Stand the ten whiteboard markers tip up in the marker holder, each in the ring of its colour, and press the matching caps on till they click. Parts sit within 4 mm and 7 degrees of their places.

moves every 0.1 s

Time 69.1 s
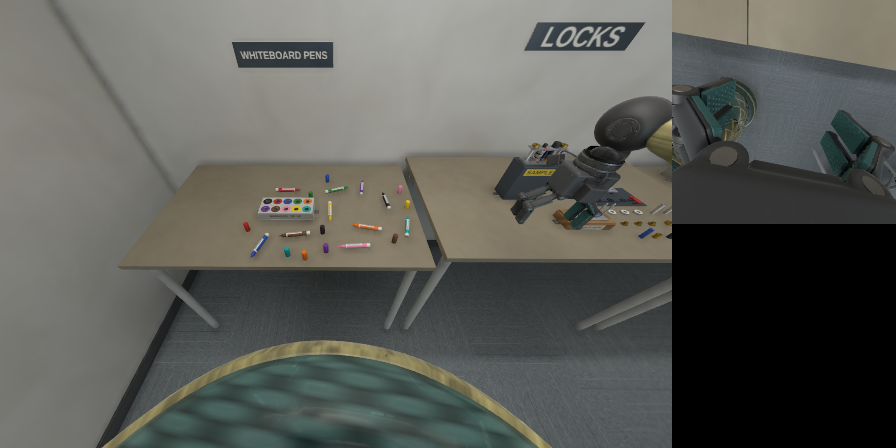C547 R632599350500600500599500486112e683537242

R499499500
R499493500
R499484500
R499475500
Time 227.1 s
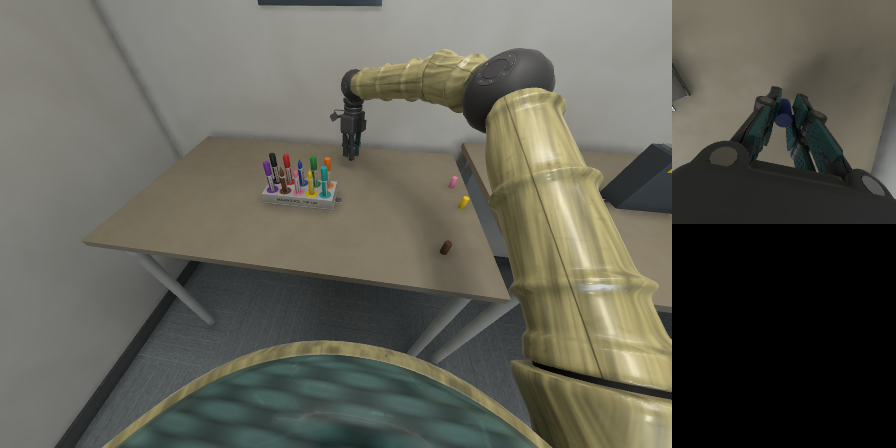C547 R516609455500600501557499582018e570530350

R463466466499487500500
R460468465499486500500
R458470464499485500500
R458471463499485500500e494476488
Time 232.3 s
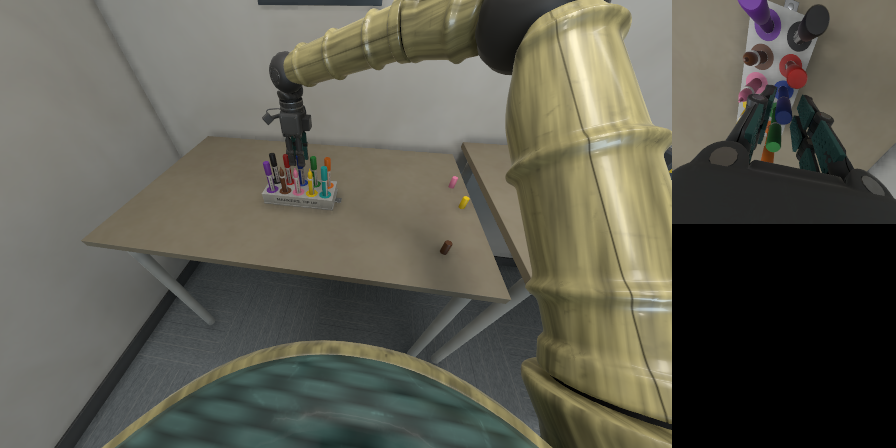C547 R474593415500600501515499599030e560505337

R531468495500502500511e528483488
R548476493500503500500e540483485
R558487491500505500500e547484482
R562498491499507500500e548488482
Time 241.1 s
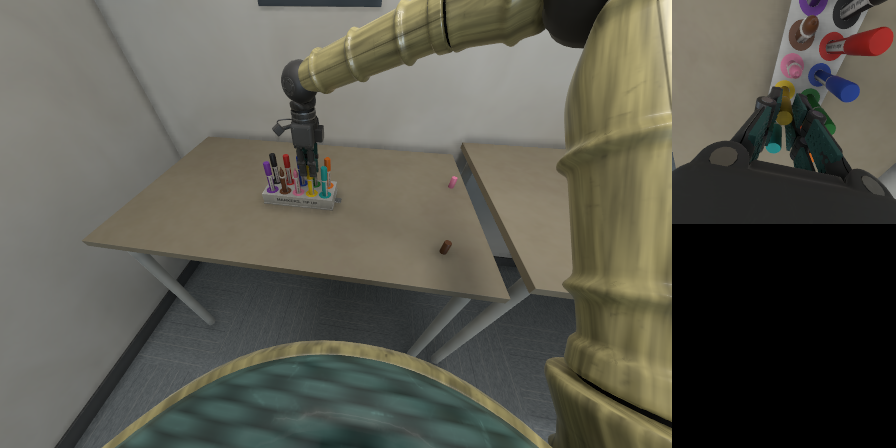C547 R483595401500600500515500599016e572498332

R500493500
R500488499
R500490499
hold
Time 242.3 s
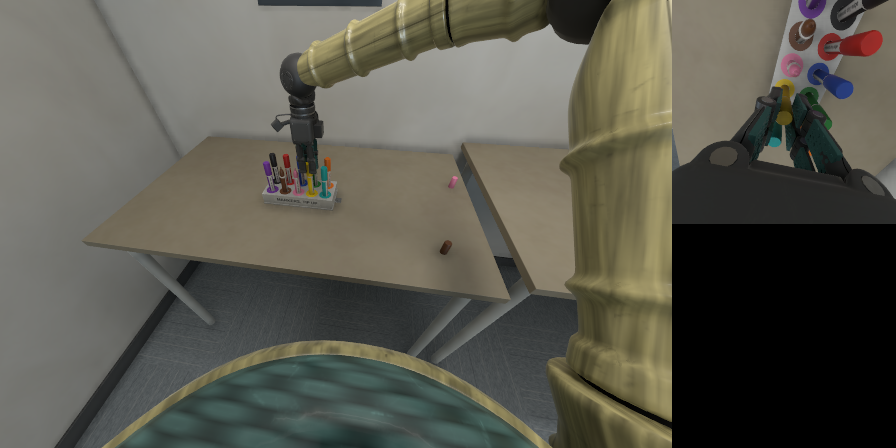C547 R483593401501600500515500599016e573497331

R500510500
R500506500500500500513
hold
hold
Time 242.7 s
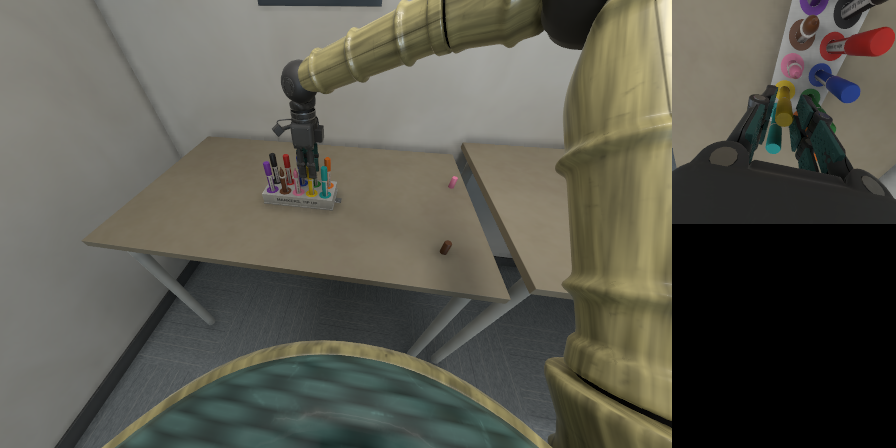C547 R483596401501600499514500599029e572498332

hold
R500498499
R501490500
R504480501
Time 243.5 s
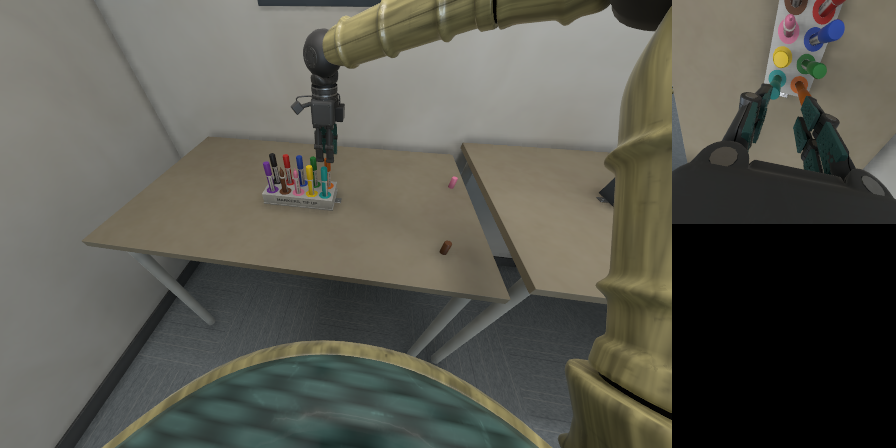C547 R500582404501600500519500598040e583494327

R563501512500508500500e541501488
R564506512500508500500e539503489
R564509511500508500500e538505489
R564509511500509499500e536506489
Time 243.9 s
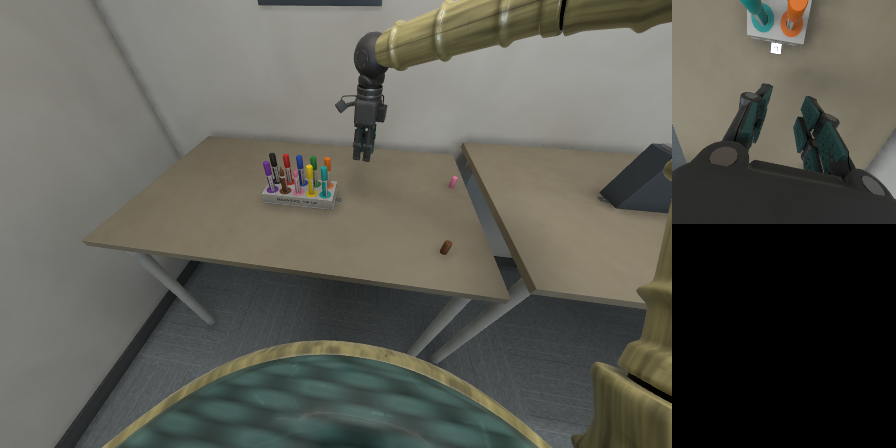C547 R528585409500600500531500595040e601495322

R564509512500509499500e534507490
R563510512500509500500e533508489
R564510512500508500500e532510489
R564510511500508499500e530511490
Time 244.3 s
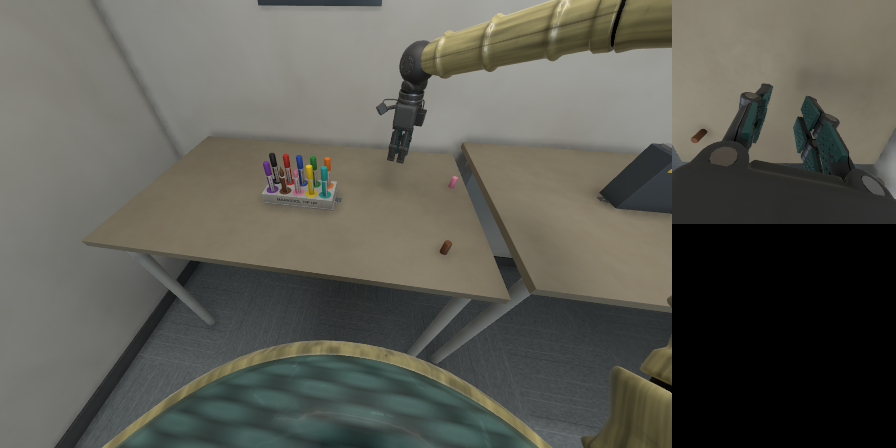C547 R556589415500600500543500590040e616499317

R563510511500509499500e528511490
R563510511500509499500e526511491
R564512512501509499500e525513492
R562515512501508500500
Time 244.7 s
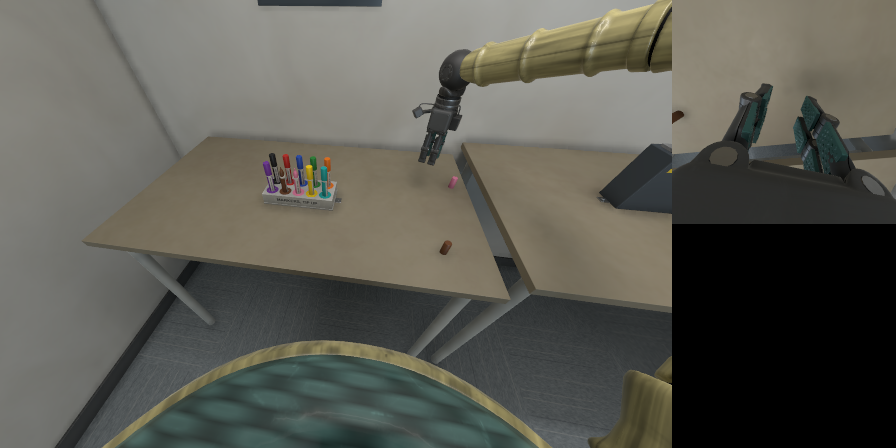C547 R584594420500600500555500584040e628505313

R560520511500507500500
R557524510500507499500
R549528509500505499500e517521501
R539529507
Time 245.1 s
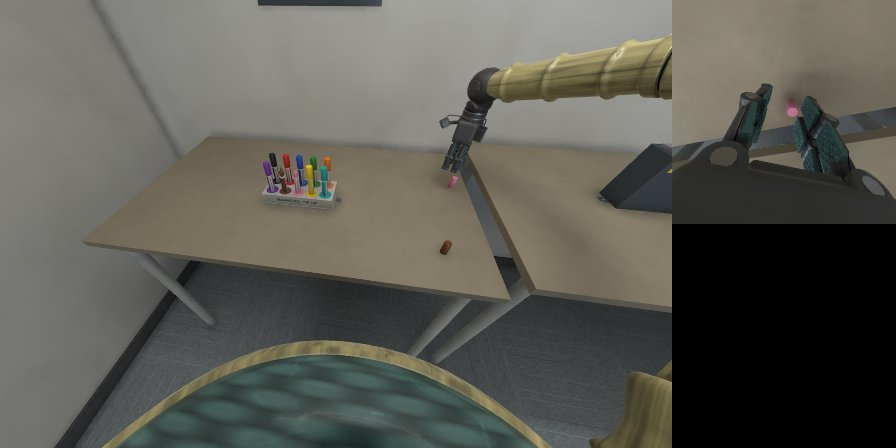C547 R607605424500600500561501579040e636512313

R526524505501501500500
R513516503
R504508500
R500503500500500499500
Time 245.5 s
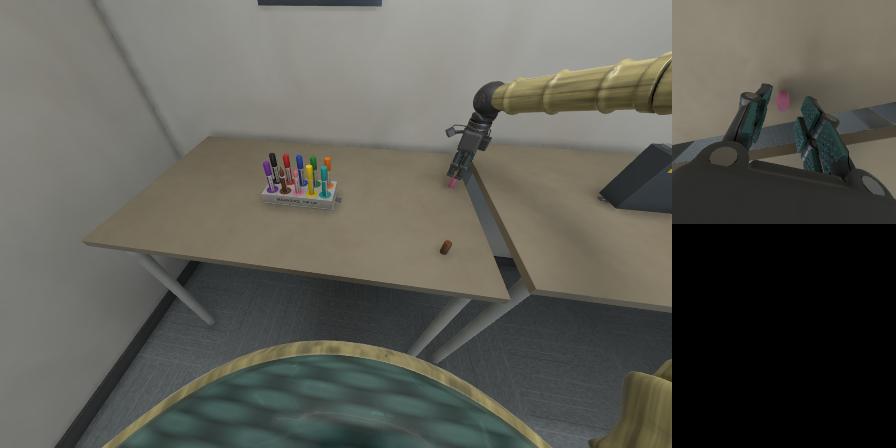C547 R612612425499600500562500579040e639517314

R500500500
hold
hold
R499499500
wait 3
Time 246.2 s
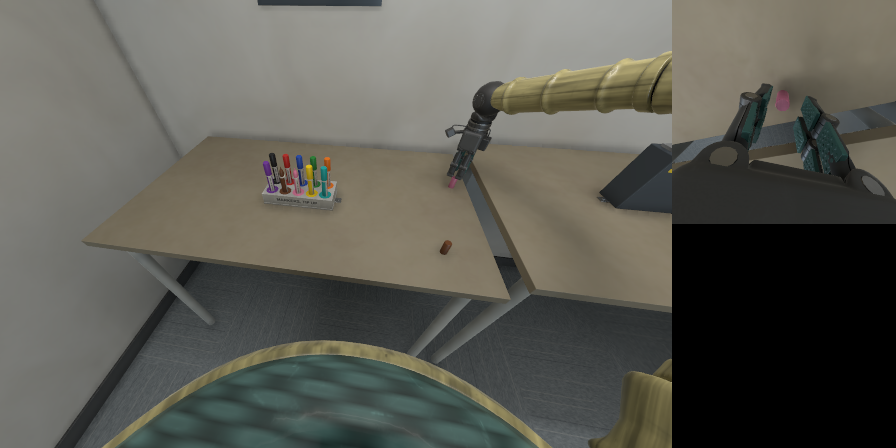C547 R612612425500600500562500579040e639517314

R499507499
R498515499
R498519499
R499517500
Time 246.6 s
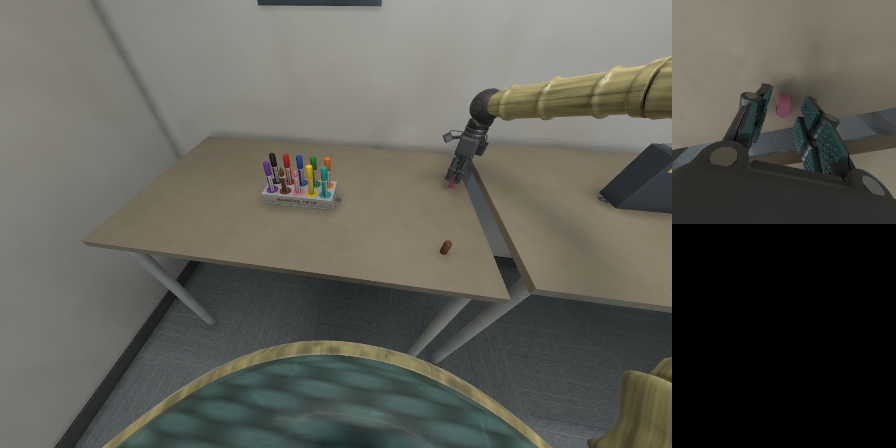C547 R612617425500600500562500579040e639519315

R499513499e503507502
R499508500500500500460
R500504500
hold
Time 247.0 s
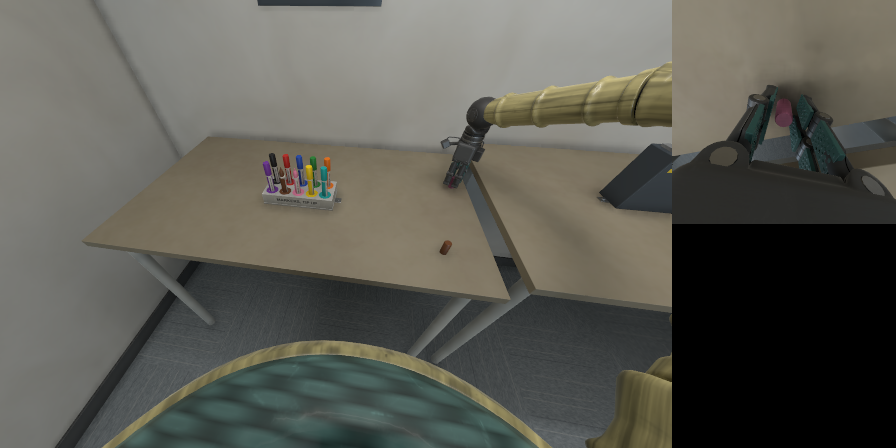C547 R612621425500600500562500579018e639521316

hold
R499498500
R496491499
R490482498
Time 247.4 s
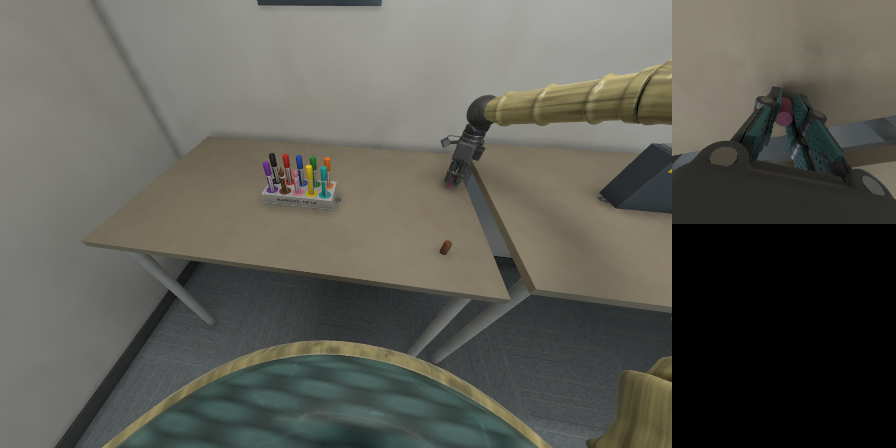C547 R611619425500600500562500579017e639520315

R474474496
R459472494500498500500e487482499
R447473492500496499500e483481501
R443475491500495500500
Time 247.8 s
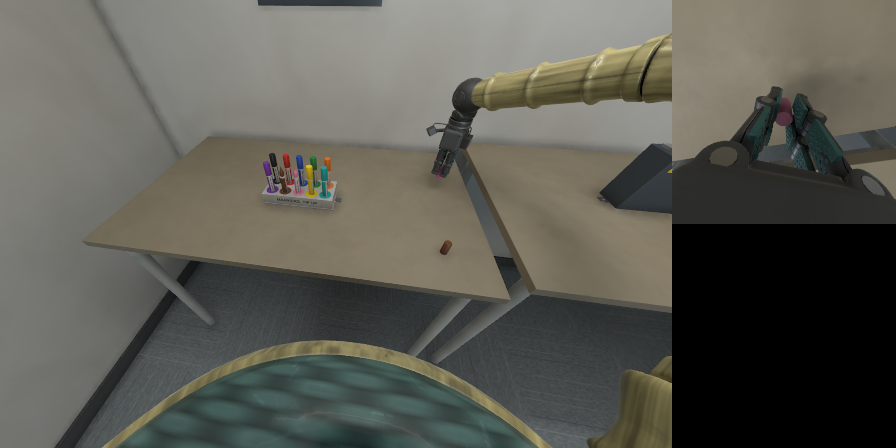C547 R596609422500600501560499580017e634512315

R441477491500494500500
R440480491499493500500e477484506
R439480491499492501500e476487507
R439481491500492501500e475487507
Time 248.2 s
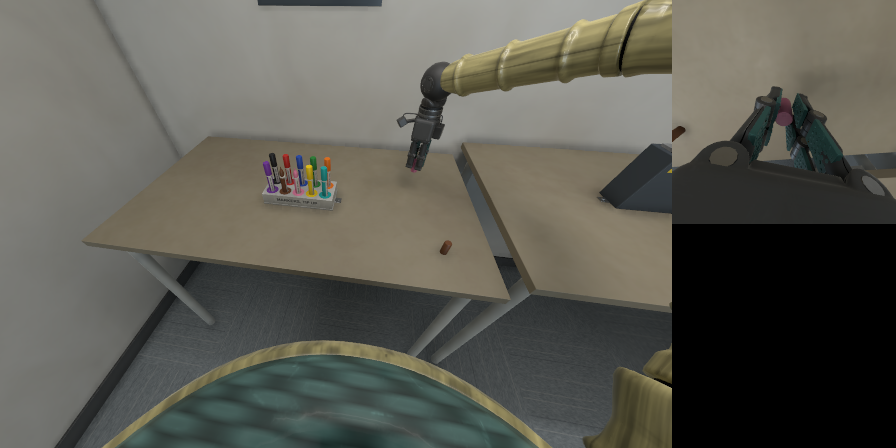C547 R570600418501600500551499586017e623505317

R440481491500492500500e474487507
R439480490500492500500e471487508
R439480491500492501500e470488508
R440480491500492501500e469489508
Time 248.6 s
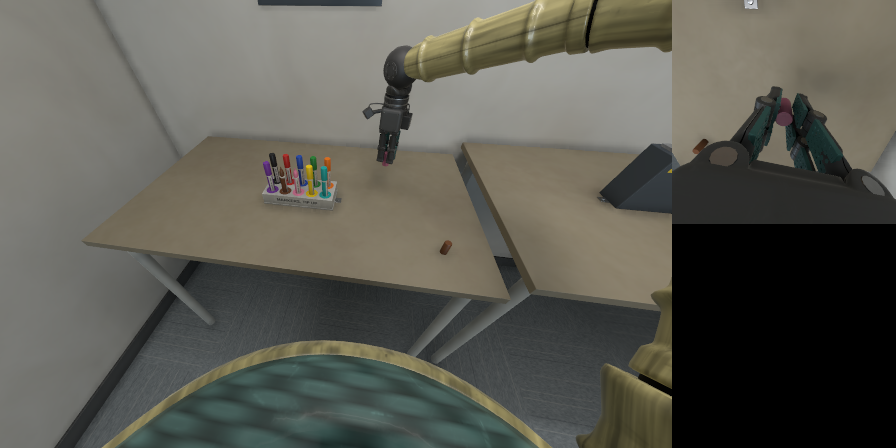C547 R541590414500600501539499592017e611499320

R441481491500492500500e468491508
R439481491500492500500e466492509
R439481491500493501500e465492508
R439481490499493501500e464493508
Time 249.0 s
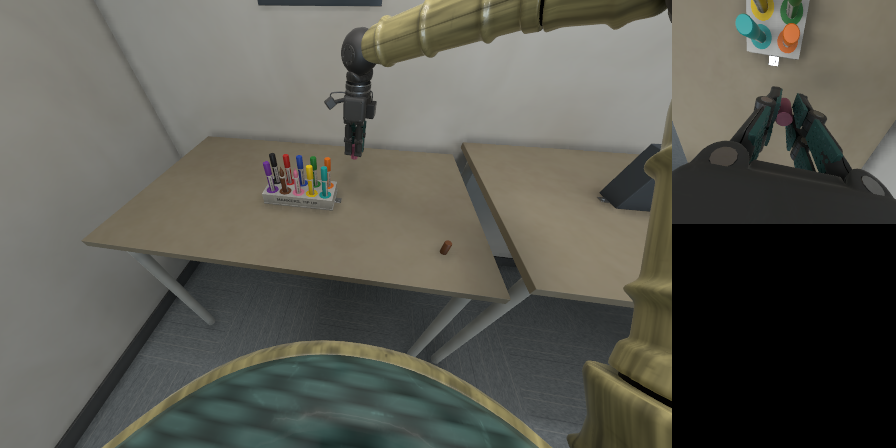C547 R518583410500600501529499596017e596495323

R440483490500492500500e463495508
R439486491500492500500e461497508
R438493491500493500500e459500509
R439501491500494501500e459503510
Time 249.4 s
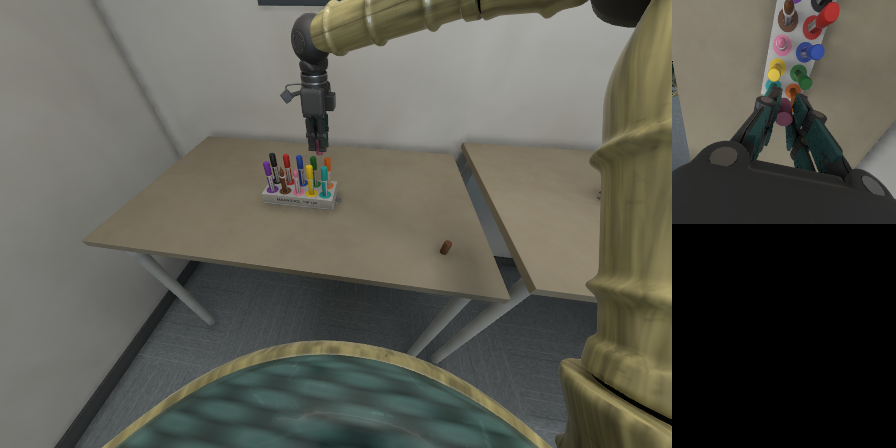C547 R488577405501600500517499599017e578493327

R448512492e464506510
R459519493500498501500e471509510
R474519496e481508508
R485516498e489506506
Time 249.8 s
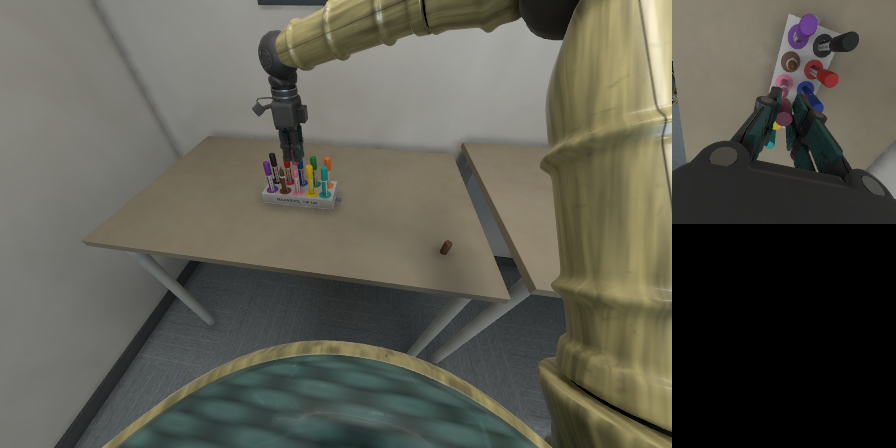C547 R472584403500600500514500599017e565496331

R494508499e496503503
Re500501501
R501500500
hold
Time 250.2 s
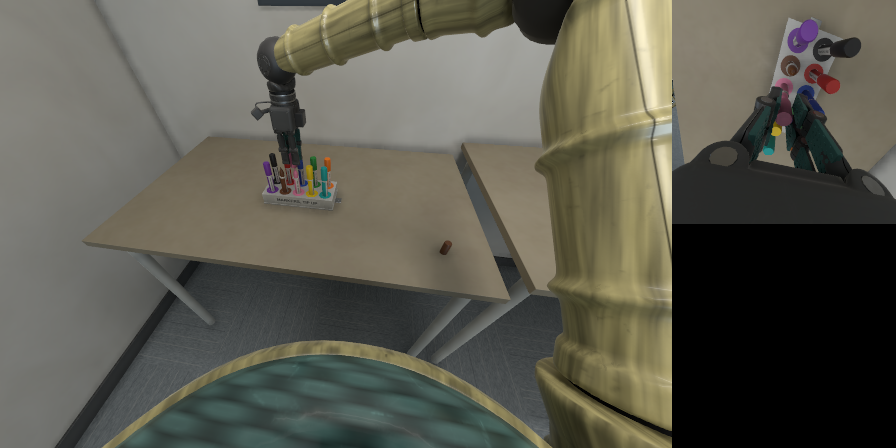C547 R471586402500600500514500599017e564497332

hold
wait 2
R500505500
R501511501499500499500
R501516501
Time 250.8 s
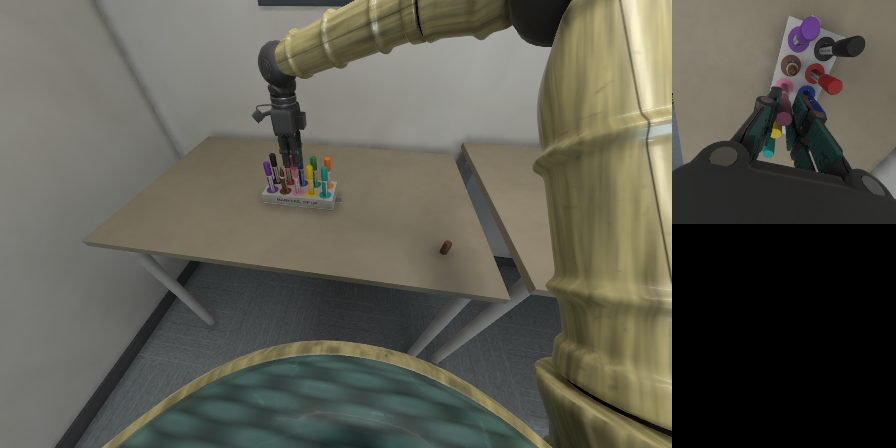C547 R471588403500600500515500599017e563498333

R500516500
R499515499
R499512499
R500511500
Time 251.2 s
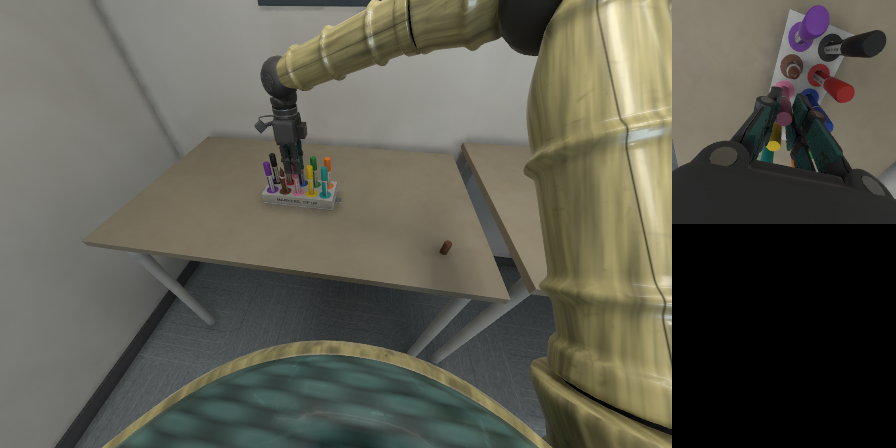C547 R471595403501600499515500599017e562500334

R501509500
R500510500e502507504
R500512500
R500513501
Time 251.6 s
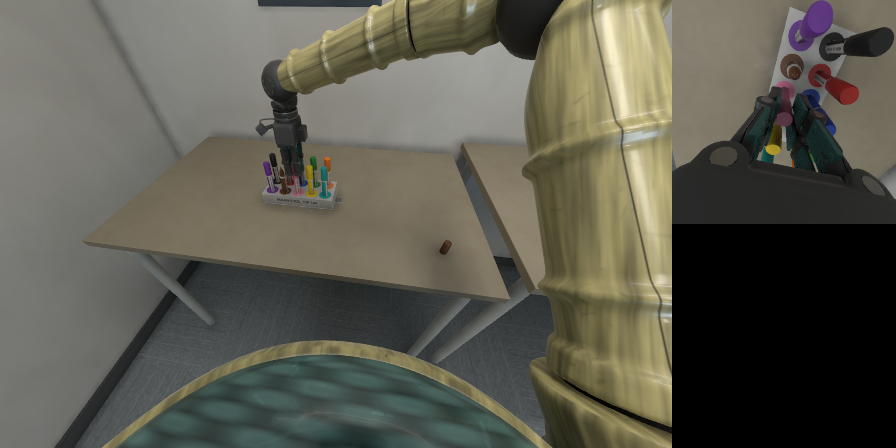C547 R471596403501600500515500599017e562501335

R500510500
R500503500
R500496500
R500490500
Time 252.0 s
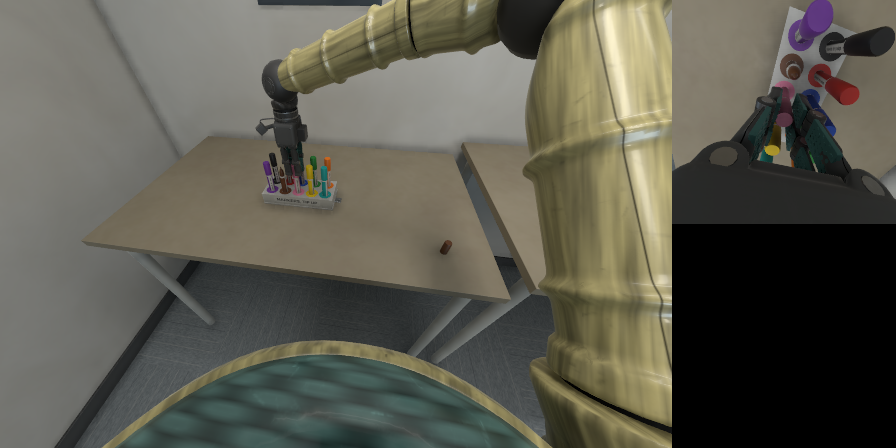C547 R472596403501600499515500599016e563501334

R500486499
R500491499
hold
hold
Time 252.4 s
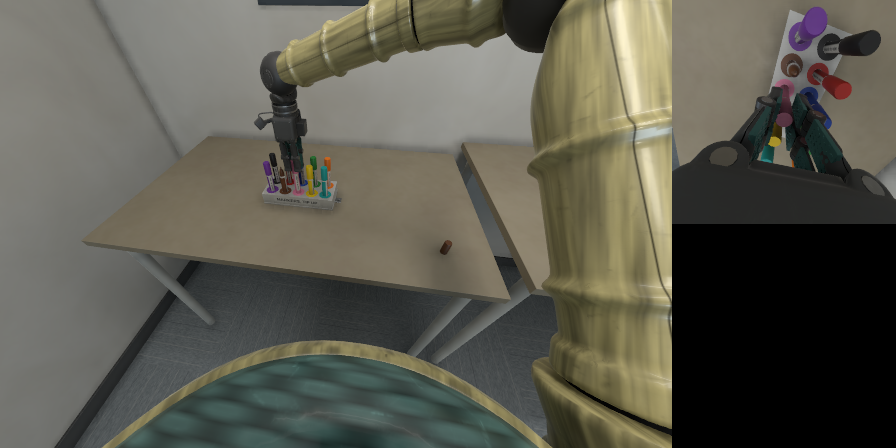C547 R472592403501600500514500599016e563499334

R499499500
hold
hold
R500500500
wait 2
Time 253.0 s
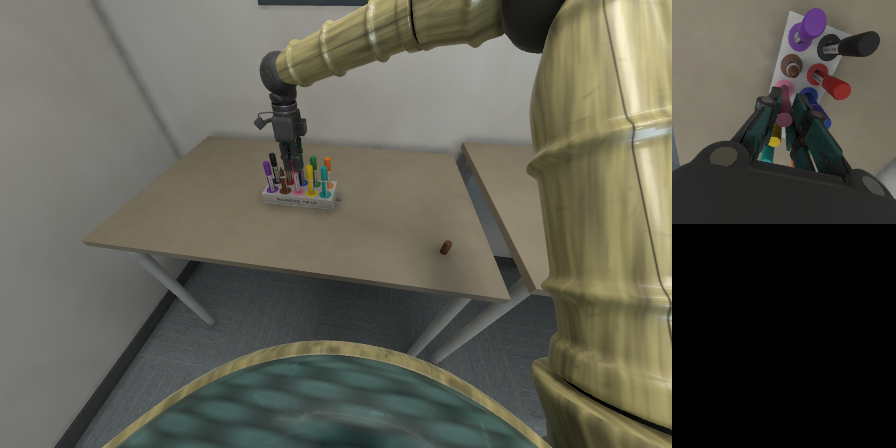C547 R471592403501600499514500599016e563499334

R500505500
R500510500
R500510500
R500506500500500500513
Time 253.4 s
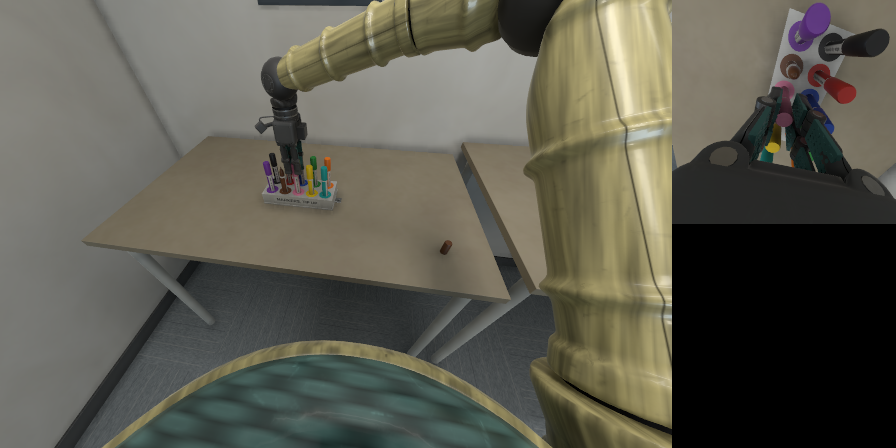C547 R471595403501600499515500599016e562500334

R500503499
hold
R500500500
R500498500
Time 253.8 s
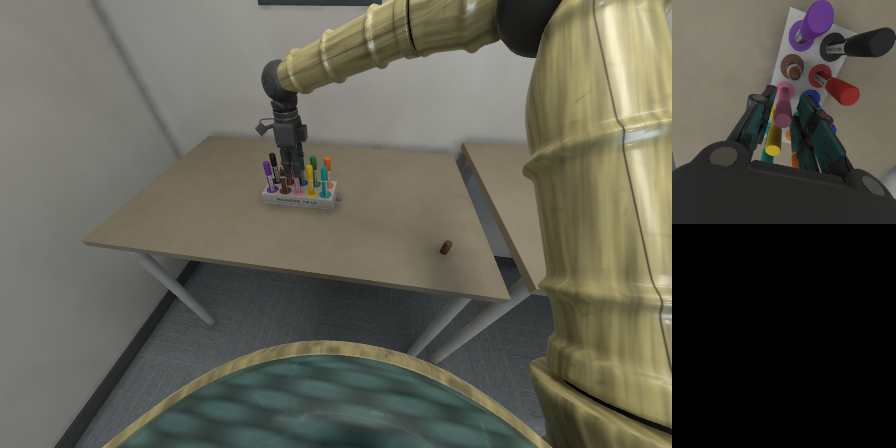C547 R471596403501600499515500599030e562501334

R501490500
R503481498
R514471492e518487490
R528466485500500500511
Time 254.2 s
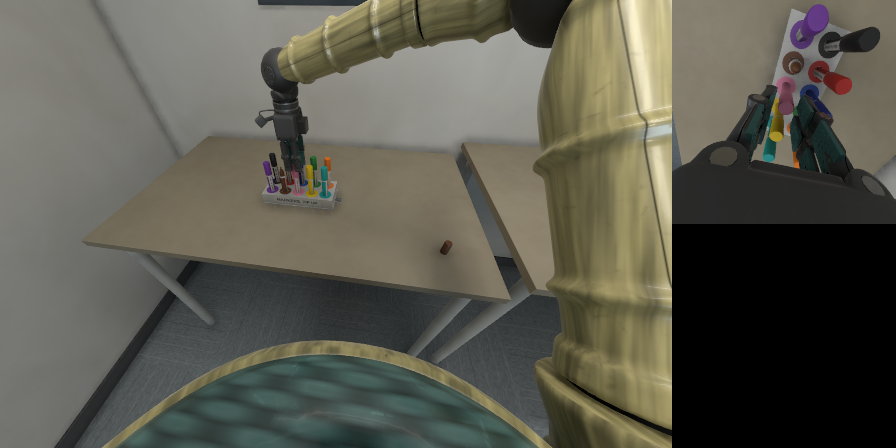C547 R473590402501600500514500599030e566497332

R543473479
R552484474
R556494472e554486475
R556500471e554491475
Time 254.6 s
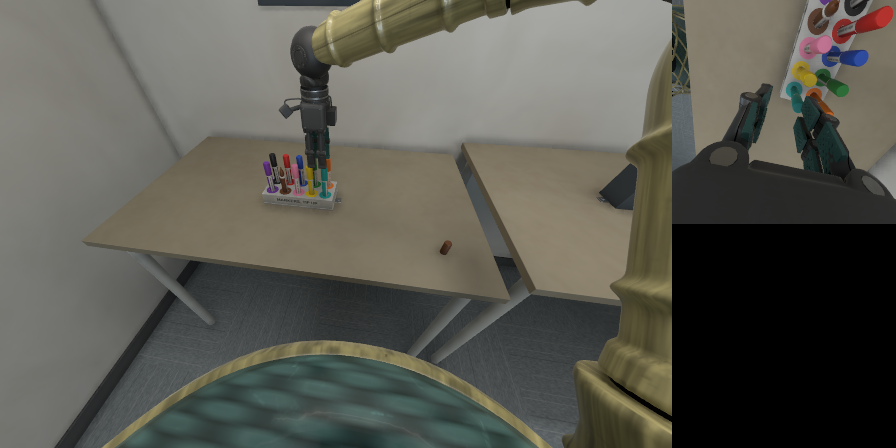C547 R495581391500600500514500599041e586489321

R557504471e552493473
R557505471e552495471
R556504471e551498470
R556505471e550500468
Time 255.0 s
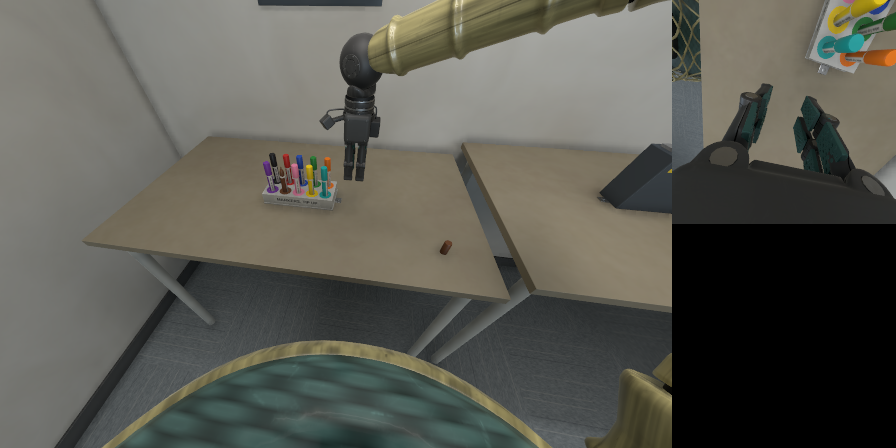C547 R519582379500600500515500599041e609486309

R556505471e549502466
R557506471e550504464
R557508471e549508464
R556512472e548511463
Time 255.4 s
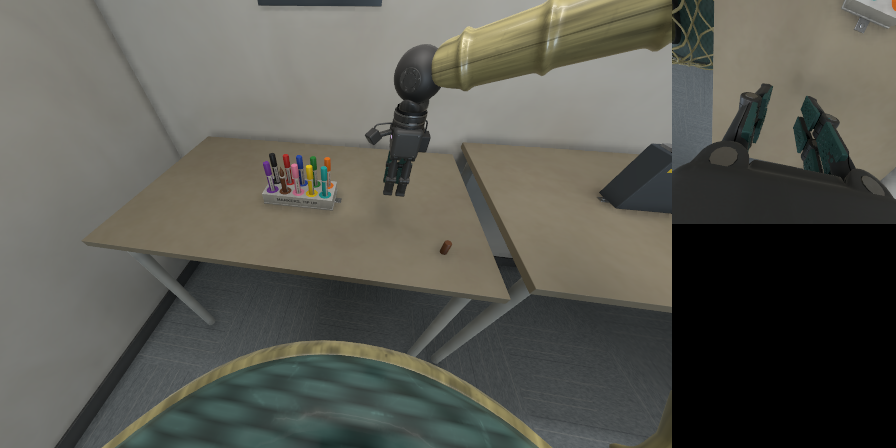C547 R544585366500600500514500599041e631488294

R554518473500500500500e545516465
R551523474e542519466
R549530475e539522470
R544536477e535524475
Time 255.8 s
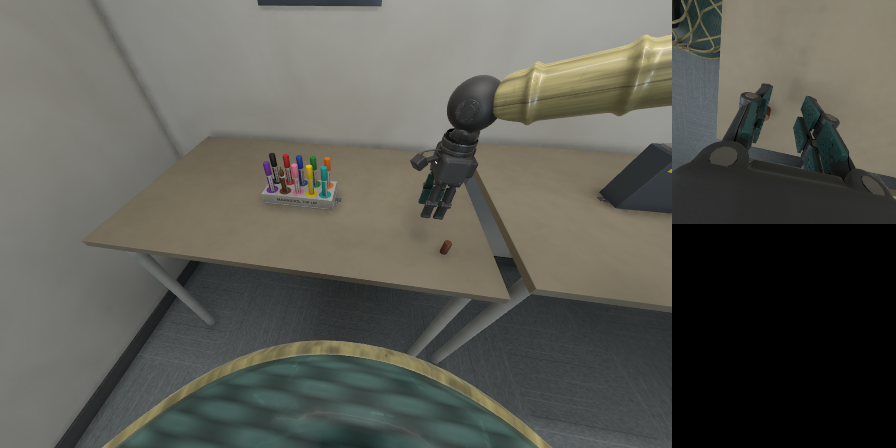C547 R566595355499600501515499599041e650497279

R536538481e528523483
R528535486e520520489
R518526491e513514494
R510517494
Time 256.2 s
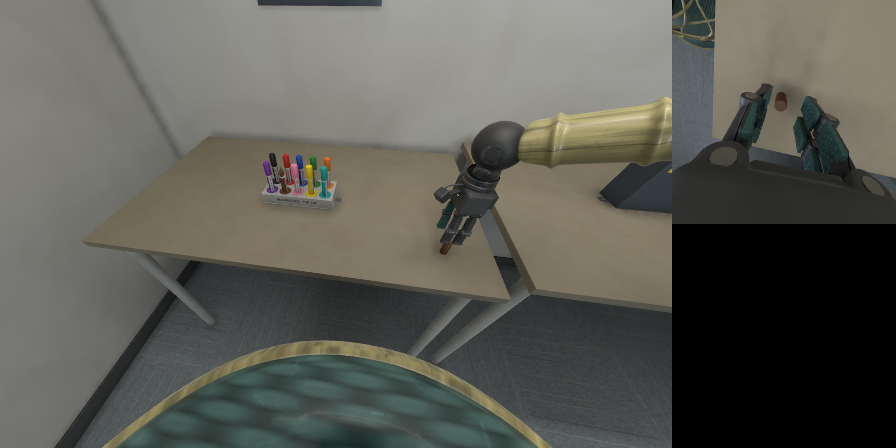C547 R579609349499600500514500599041e660506273

R505508497
R501502499
hold
R499500500
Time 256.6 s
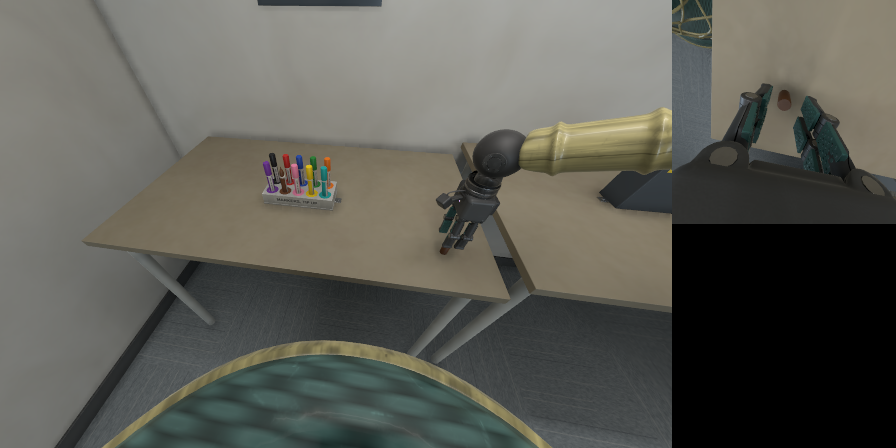C547 R580612348500600500514500599041e661507272

hold
hold
hold
R499508500
R499516500
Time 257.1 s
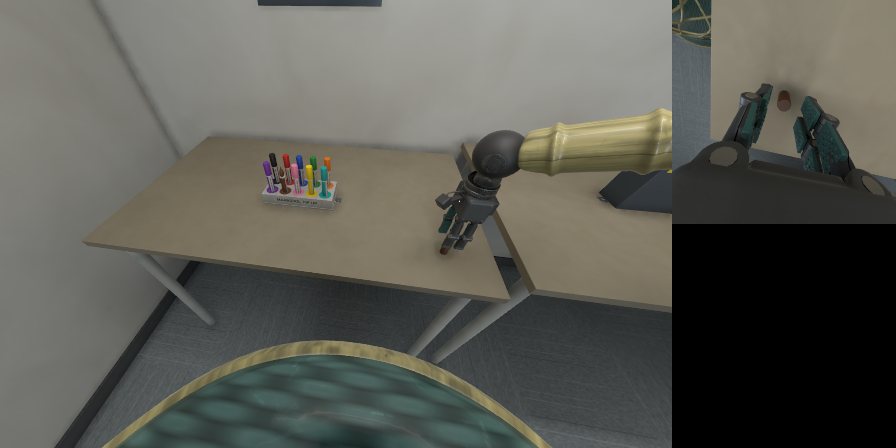C547 R580613348500600500515500599041e661507273

R500520501
R500518501
R500514500e500505507
R500508500500500499460e501504504
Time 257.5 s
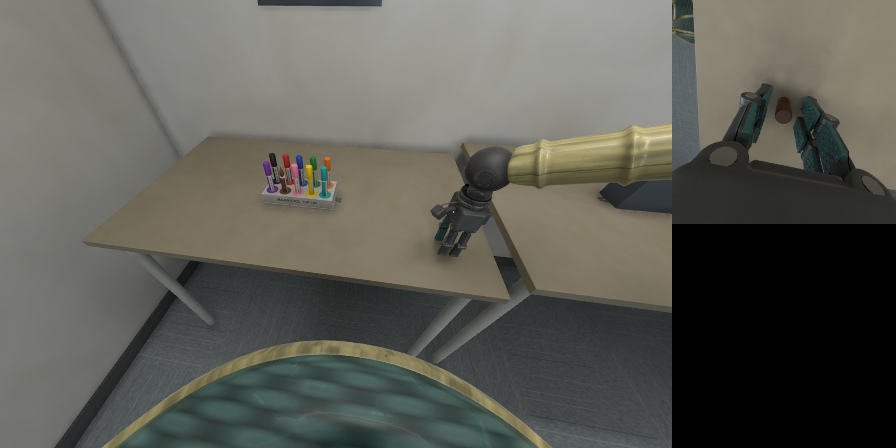C547 R580621348500600500514500599041e660508277

R499504499
hold
hold
R500498501
